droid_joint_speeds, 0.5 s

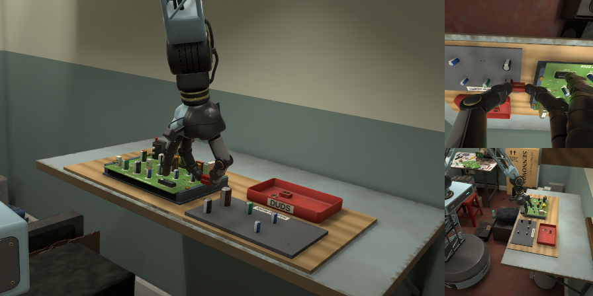R joints -1 31 17 118 -35 20 -49, 684 147 894, 27 2 -96, -9 100 -1, 22, tips 0 -25 176, 30 99 175, 0 21 178, -30 95 176. Torso joints 478. Base. Camera -1 -534 1213, 71 66 -26, 69 -72 8

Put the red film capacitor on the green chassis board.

[-0.38, 0.09, 0.00, -0.23, -0.02, 0.20, 0.33, 0.95, 0.000, 0.000, 0.000, 0.000, 0.000, 0.000, 0.000, 0.000, 0.000, 0.000, 0.000, 0.000, -0.001, 0.000, 0.000, 0.000]
